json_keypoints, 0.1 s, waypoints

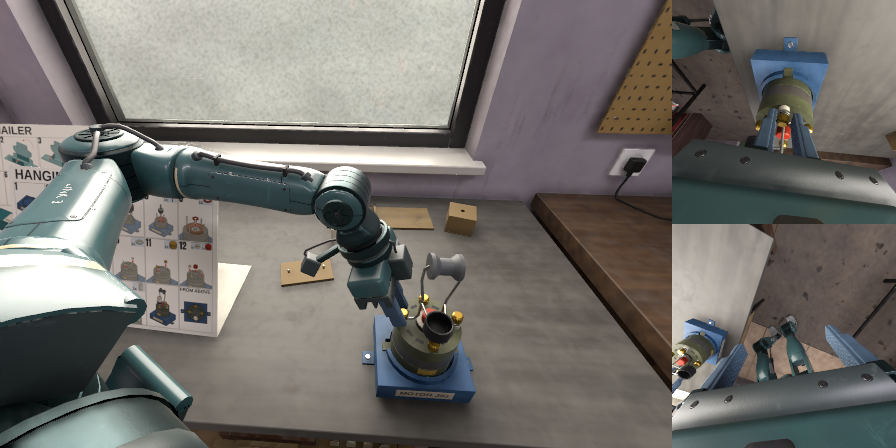R 351 -261 284, 1 0 -100, -37 -93 0, 110. L 388 123 143, 14 -41 -90, 95 32 0, 21. Base. Camera 102 48 526, 66 44 -61, 55 -83 0
{"right": {"points": [350.4, -261.4, 403.9, 375.3, -201.1, 284.0, 326.7, -321.7, 283.7]}, "left": {"points": [370.8, 171.8, 251.3, 407.2, 129.8, 143.0, 368.3, 116.5, 142.8]}, "base": [0.0, 0.0, 0.000]}

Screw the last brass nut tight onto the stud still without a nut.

{"right": {"points": [350.1, -261.4, 403.4, 375.1, -201.1, 283.6, 326.5, -321.7, 283.3]}, "left": {"points": [358.6, 165.3, 251.7, 404.2, 133.2, 143.5, 369.7, 110.8, 143.4]}, "base": [-0.1, 0.1, 0.000]}
